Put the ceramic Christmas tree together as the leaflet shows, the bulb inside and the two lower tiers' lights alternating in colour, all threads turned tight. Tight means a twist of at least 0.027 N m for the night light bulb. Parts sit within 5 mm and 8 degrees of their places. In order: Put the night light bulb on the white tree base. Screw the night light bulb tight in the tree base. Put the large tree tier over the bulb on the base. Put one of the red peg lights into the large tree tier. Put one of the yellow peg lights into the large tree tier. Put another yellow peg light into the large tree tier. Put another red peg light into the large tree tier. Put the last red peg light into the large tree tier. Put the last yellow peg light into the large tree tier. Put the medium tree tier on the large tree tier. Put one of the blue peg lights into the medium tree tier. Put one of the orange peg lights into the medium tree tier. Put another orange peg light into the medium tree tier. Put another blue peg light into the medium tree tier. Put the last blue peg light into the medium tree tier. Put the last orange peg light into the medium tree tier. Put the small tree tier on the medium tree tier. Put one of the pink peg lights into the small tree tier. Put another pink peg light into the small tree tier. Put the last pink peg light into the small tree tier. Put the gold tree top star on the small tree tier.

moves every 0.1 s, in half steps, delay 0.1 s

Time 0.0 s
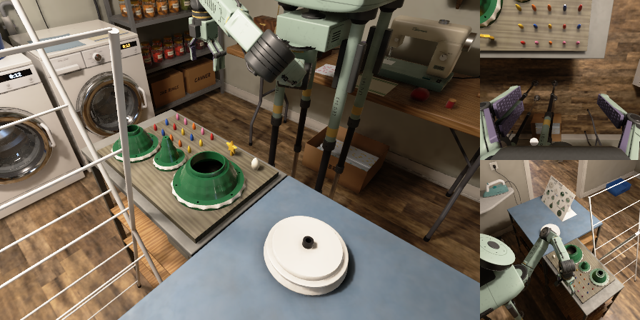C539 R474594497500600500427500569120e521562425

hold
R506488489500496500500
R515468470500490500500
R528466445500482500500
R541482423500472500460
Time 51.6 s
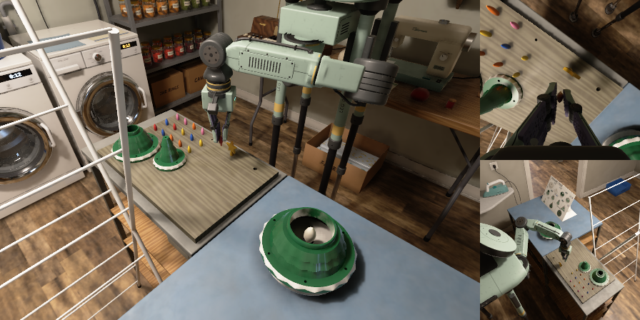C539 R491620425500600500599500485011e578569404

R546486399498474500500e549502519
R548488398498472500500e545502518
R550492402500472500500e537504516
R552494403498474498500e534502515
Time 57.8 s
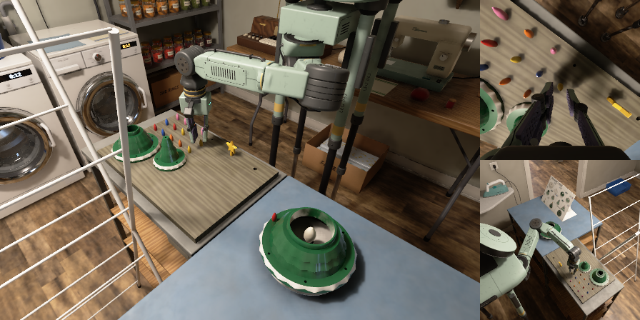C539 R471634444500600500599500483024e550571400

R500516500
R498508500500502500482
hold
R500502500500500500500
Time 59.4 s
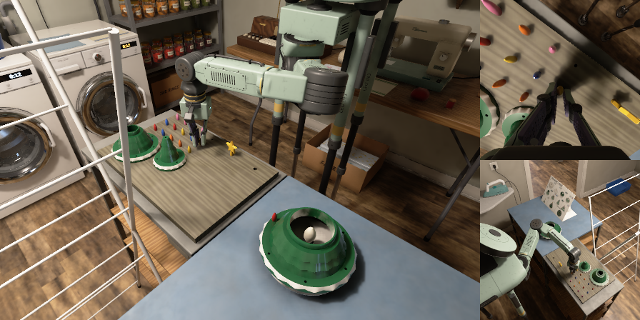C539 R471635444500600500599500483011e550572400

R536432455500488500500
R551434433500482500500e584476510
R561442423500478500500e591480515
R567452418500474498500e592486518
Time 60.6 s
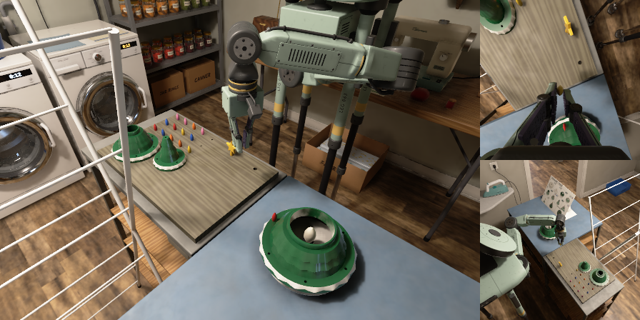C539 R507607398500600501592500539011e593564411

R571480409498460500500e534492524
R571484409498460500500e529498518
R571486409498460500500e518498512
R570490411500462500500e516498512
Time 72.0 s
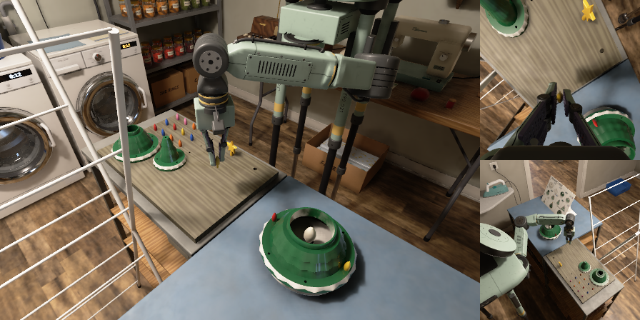C539 R490611390500600500598500521011e578565405

R526496454500462500500e513494507
R527496453500460500500e511492506
R527498453498460500500
R527498451498460500500
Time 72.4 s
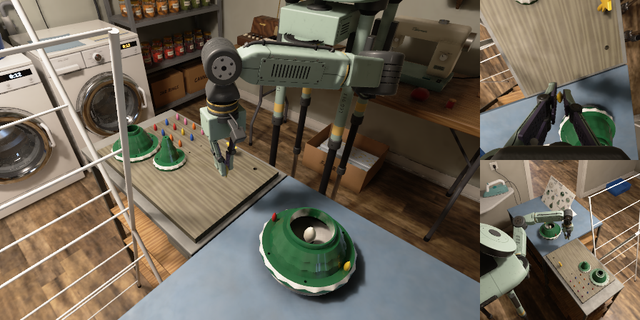C539 R495610380500600500588500547011e580564406

R527500451500462500500
R527500449500462500500
R530502447500460500500e503494503
R530502447498460500500e503490505
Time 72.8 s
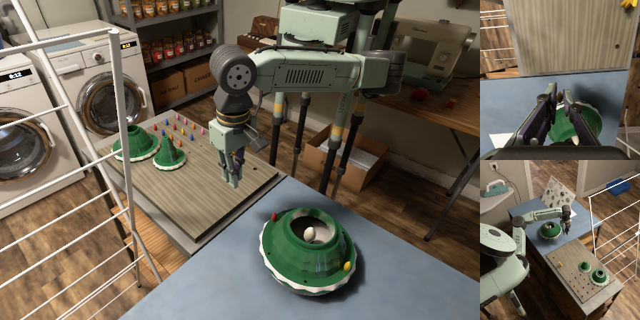C539 R501610370500600500571500570011e582564406

R533504444498462500500
R533508440498462500500
R534512438500462500500
R536516436500460500500e493506494
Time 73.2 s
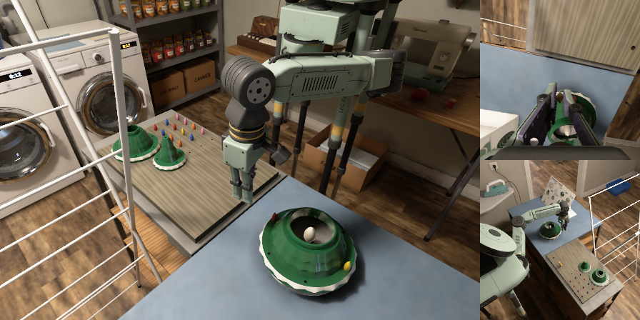C539 R507611358500600500549500587011e582564406

R540526429498460500500e493510494
R540538429498464500500e490518490
R531550443498476500500e494530489
R520550465498488500500e500526492
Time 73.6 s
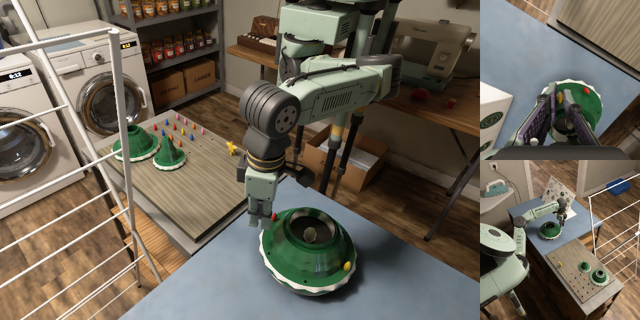C539 R515616344500600500523500597011e580567405

R509534486
R503512495
hold
hold
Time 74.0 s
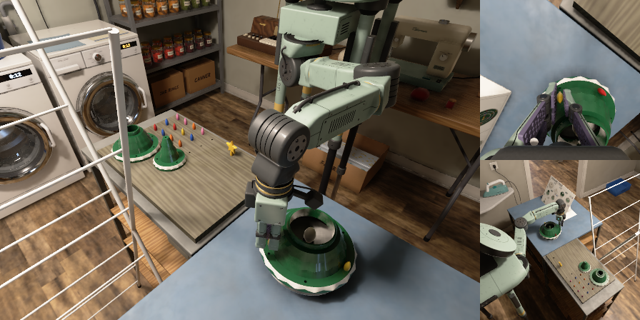C539 R517623339500600500518500598011e580571404

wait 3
R500518502
R500536502
R500544500
R500536500
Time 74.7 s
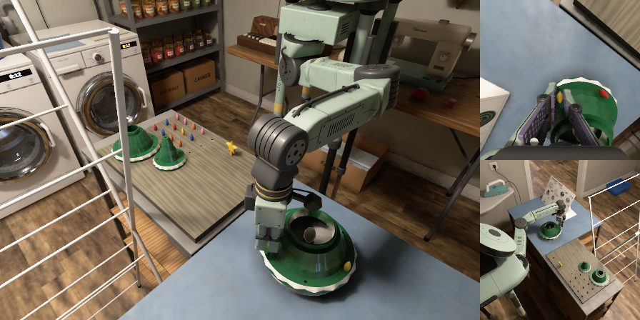C539 R517626339500600500518500598011e580572403

R500518500
R500506500
hold
hold
R500504500502498500510
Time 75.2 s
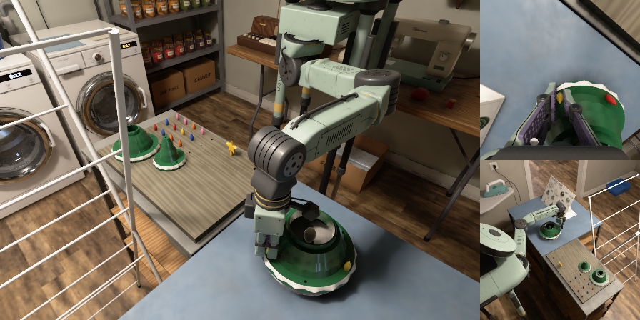C539 R517631339500600499518500598011e581575403

R500504500502498500506
R500502500500500500500
hold
hold
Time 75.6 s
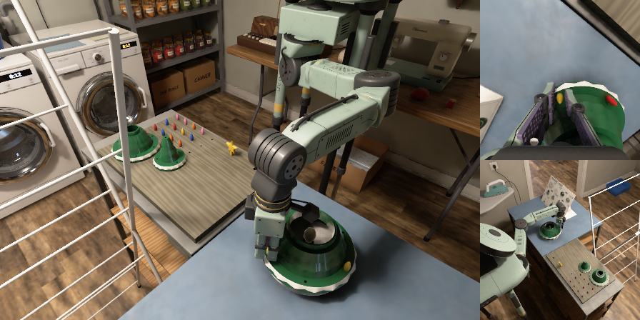C539 R517631339500600500517500598017e581575403

hold
hold
R500478502e497482503
R496456507e495472505
R484440527500502500500e498466508
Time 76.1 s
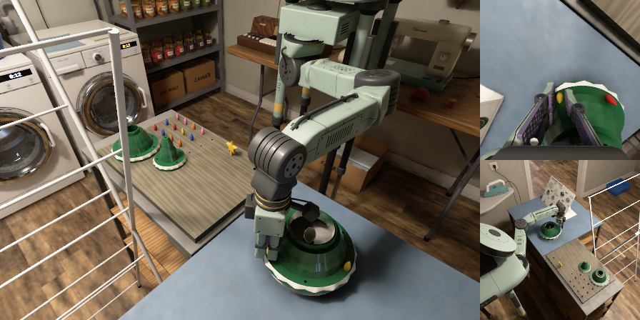C539 R517630339500600500518500598017e581574403

R468442553500504500507e506466511
R457454575500506500500e510468512
R450466590502508500500e510472512
R449476593502510500500e506474511
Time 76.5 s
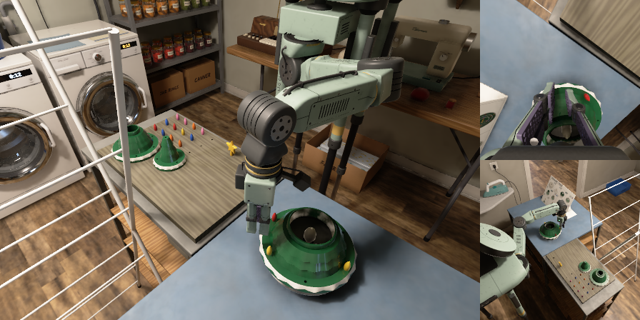C539 R512618349500600499520501598021e582567405

R447484595502510500500
R445488597502510500500
R445490597502512500500e487484501
R444494598502514500500e484482501
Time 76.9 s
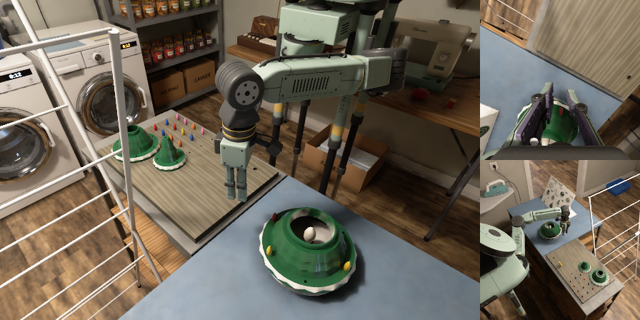C539 R501614369500600499527501596024e583563407

R444496600502514500500e476490497
R444498598502514500500e470516485
R444498598502514500500e463520482
R445500597500514500500e458506485
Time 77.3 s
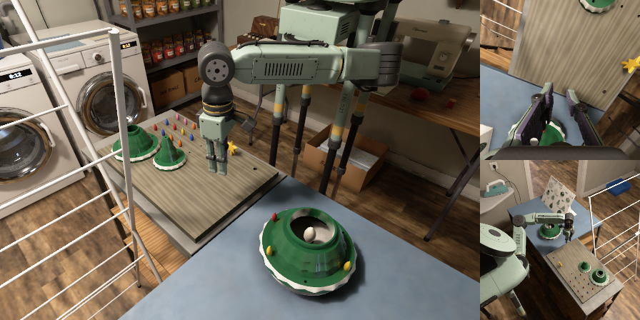C539 R490613389500600500536500593024e578561406

R445502597500514500500e453494490
R444504600502514500500e446490493
R445508597502514500500e442492494
R445508597502514500500e431510487
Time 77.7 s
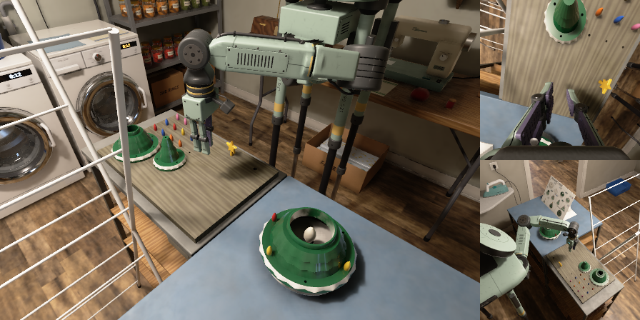C539 R479614409500600499545501589024e569561404

R445510597502514500500e424526484
R444512598502514500500
R444514598500512500500
R447514595500512500500e416494509
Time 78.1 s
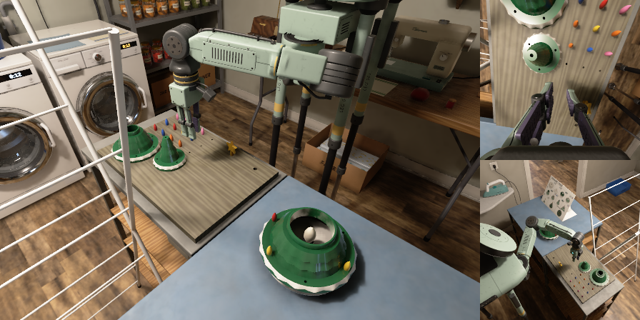C539 R468616430500600500554500584024e553563402

R447518595502512500500e415494513
R447522595502510500500e415496516
R445526595502510502500e409500522
R447534593500508502500e409506525
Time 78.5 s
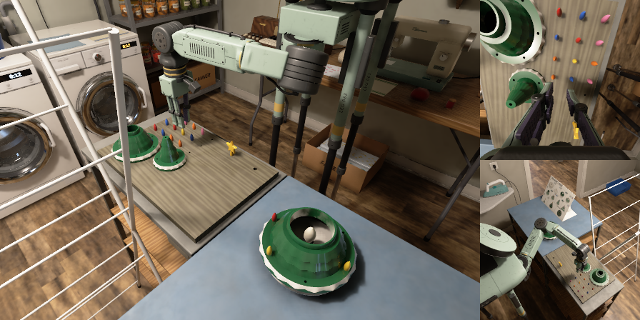C539 R457619450501600500560500580024e535562405

R451542586500506502500e415512527
R463548566502504500500e432518522
R477548542
R490530518
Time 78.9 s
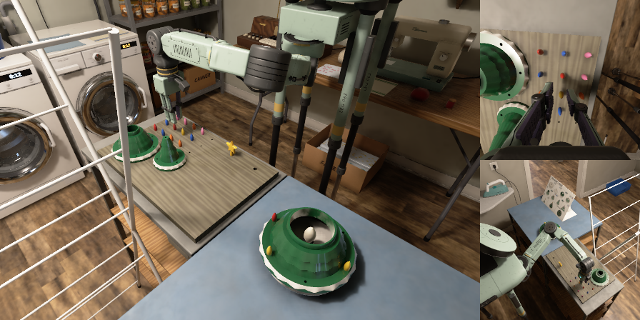C539 R447628467501600500564500577024e517564411

R496512507
R498500500500500502500
R500500498
hold
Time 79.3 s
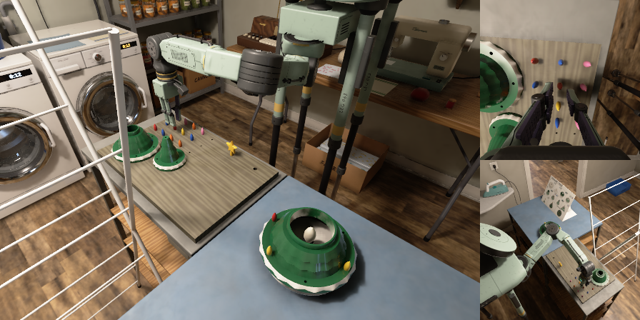C539 R446632470500600500564500577024e515566411

hold
hold
R500514500
R500526498
R500532500
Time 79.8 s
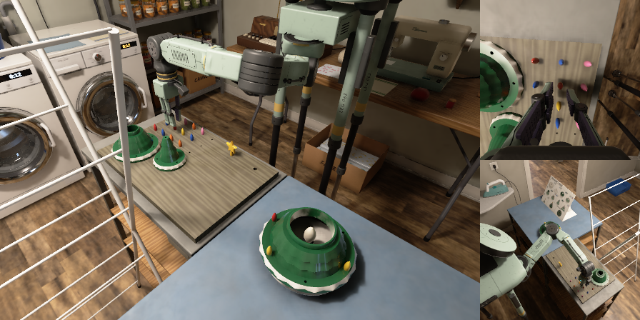C539 R446632469500600500564500577024e515566411

R500526500
R500516500
R500508500500500500482
R500502500
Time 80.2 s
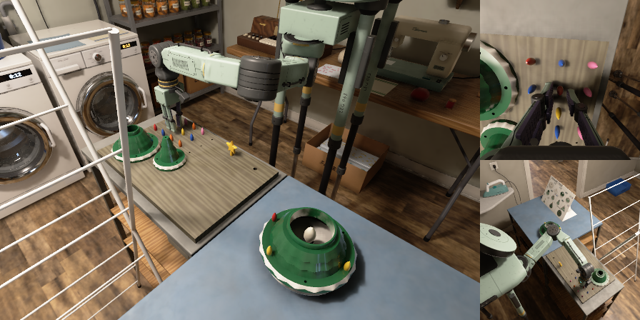C539 R446638469500600500564500576024e514569410

hold
hold
hold
hold
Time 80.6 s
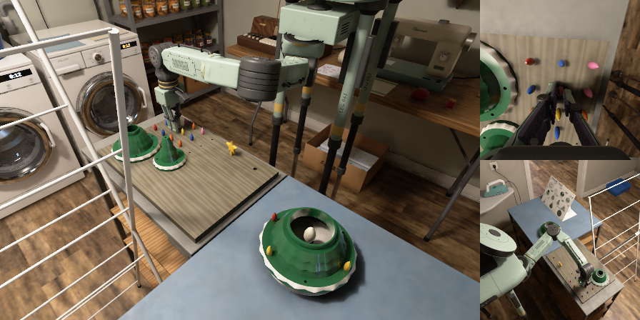C539 R446638469500600500564500576011e514570410

hold
R500478498e503486503
R505454495e511472504
R523436478500496500500e538466494
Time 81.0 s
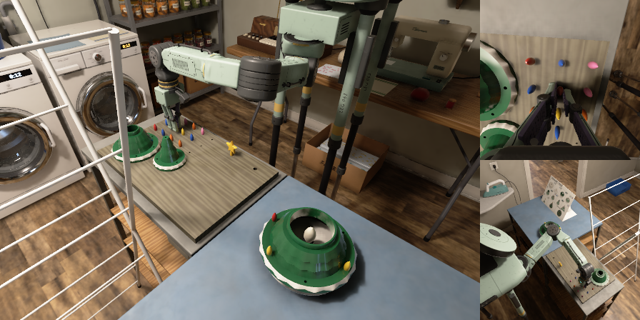C539 R446637469500600500564500576011e515569410

R544434458500490500500e560488478
R564442438500484498500e581510464
R575454428500478498500
R580464423500476498500
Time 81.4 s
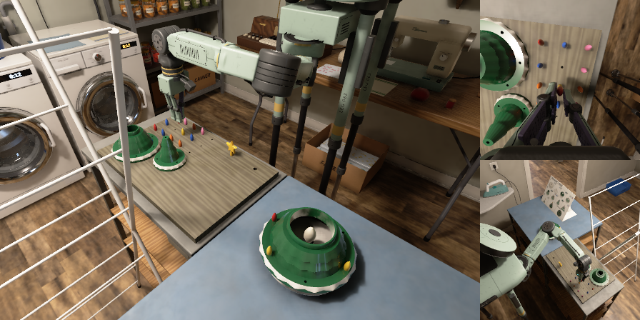C539 R454624462499600500560500580011e526566407

R582470421500474498500e614494482
R582476421500472498500e615494490
R583478420498470498500e615498496
R582480421500468498500e612502503
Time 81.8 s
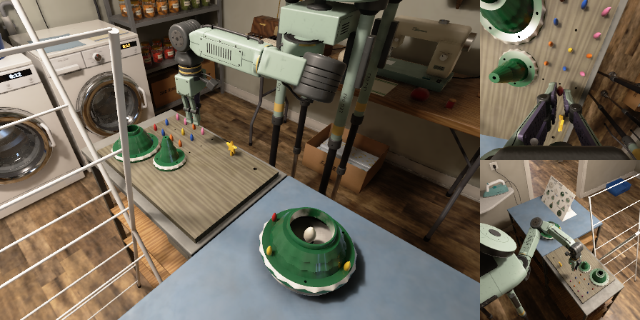C539 R470617445499600500544500590011e550565402

R582482421500466498500e614498512
R585486420500464498500e613488524
R585488420498464498500e610490530
R583488418498464500500e602500532
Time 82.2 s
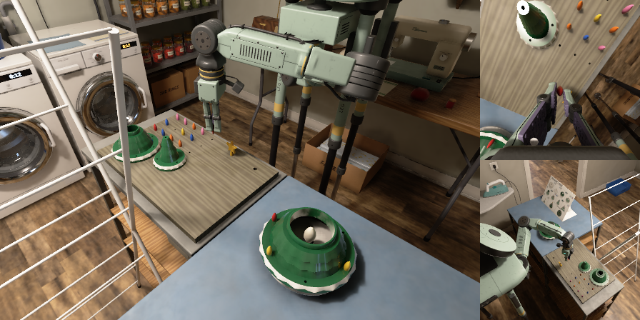C539 R487613429500600500521500598011e573565404

R580488421500464500500e591510532
R583492420500462498500e585510535
R582494421500464498500e574508536
R583494420498464498500e568508537
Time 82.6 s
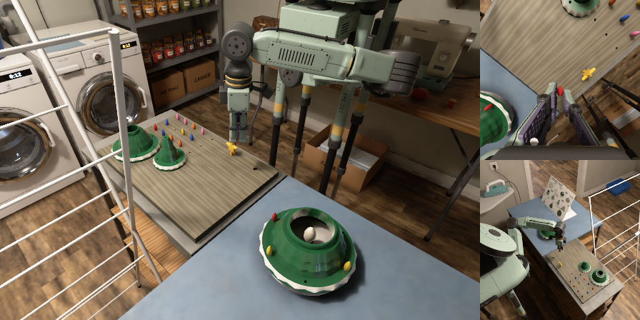C539 R504611412499600501495499600011e594566410

R585496420498464498500e561508538
R582498421498464500500e554508536
R583500420500466500500e546508532
R583500420500468500500e539508529
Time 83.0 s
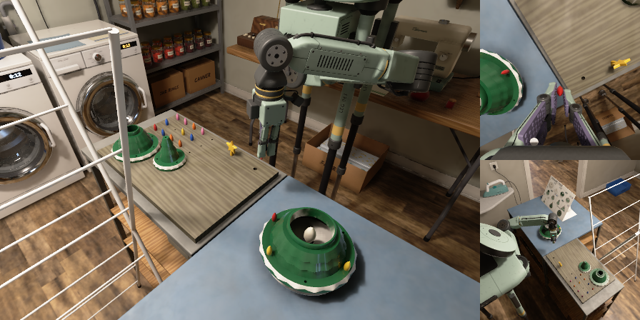C539 R521610395500600500469500595011e607568418

R585504418498468498500e533508526
R585506418498468498500e526506522
R583508420498470500500e521508517
R582514421498474500500e516512512
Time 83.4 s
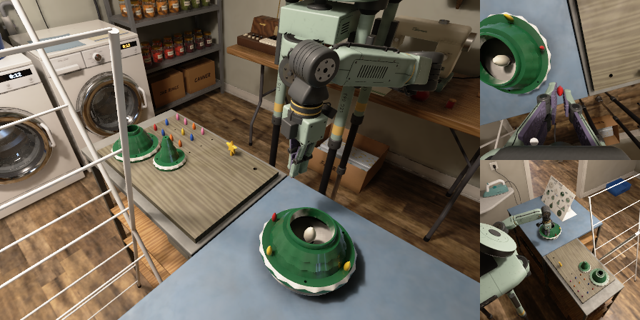C539 R539611378500600501448499586011e614570423

R580518421498478498500e511512506
R578526423498480498500e506516501
R576536424498482500500e506522499
R557546443498488500500e505524497
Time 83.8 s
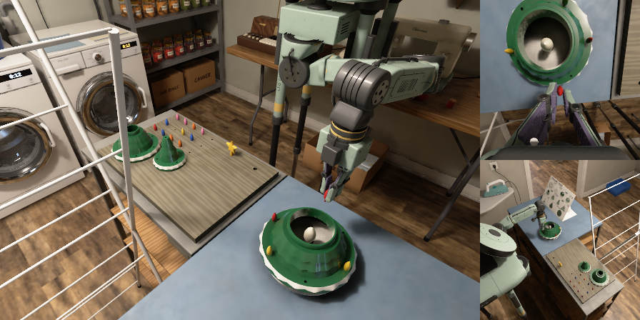C539 R555614362500600501434499576011e617573425

R534546464e503520497
R514532483
hold
hold
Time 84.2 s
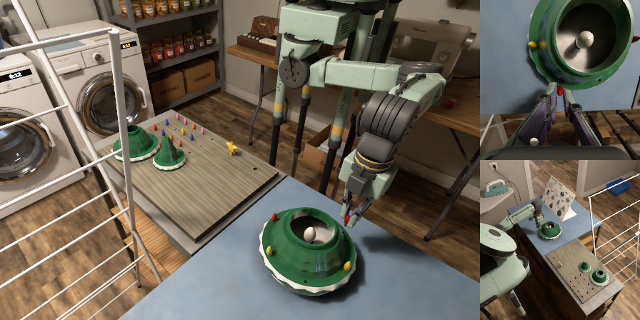C539 R564623353500600501430500572011e617577424

hold
hold
R500500500
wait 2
R500520500
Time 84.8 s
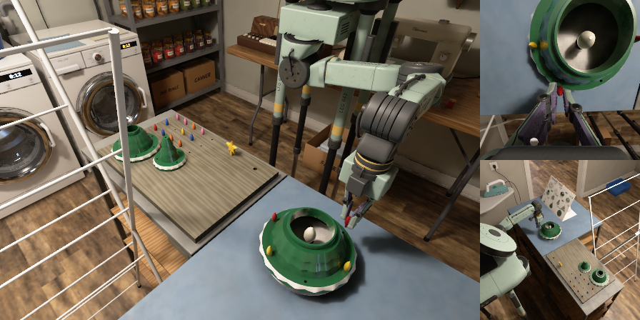C539 R564623353500600500431500572011e618577424

R500536500
R500542500
R500532500
R500520502
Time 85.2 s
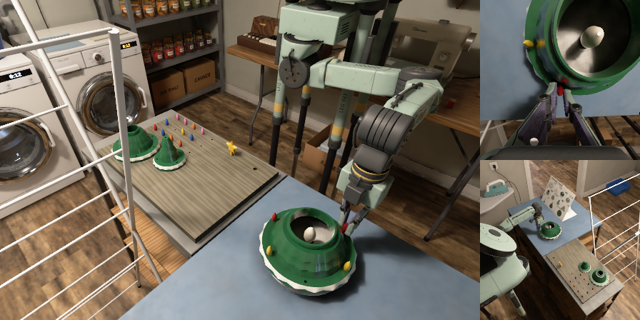C539 R564629353500600500431500572011e618581424

hold
R500502500
hold
R500502500500500500510
R500502500500500500506
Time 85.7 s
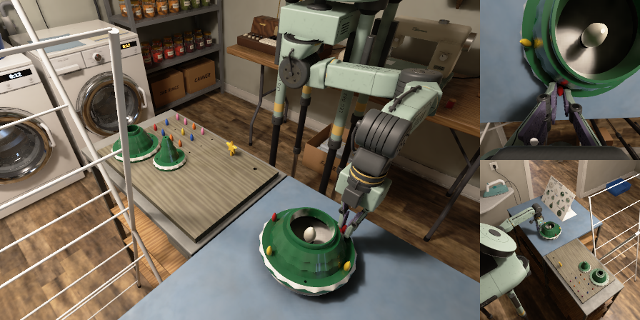C539 R564631353500600500431500572011e619582424

hold
hold
hold
hold
R500476500
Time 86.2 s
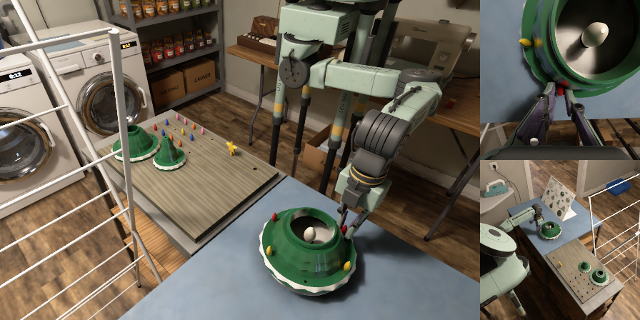C539 R564631353500600500431500572017e619582424

R495452505e496474501
R477438524500504500500e495464503
R453442547500506500507e497466505
R433452563500510500500e495472503
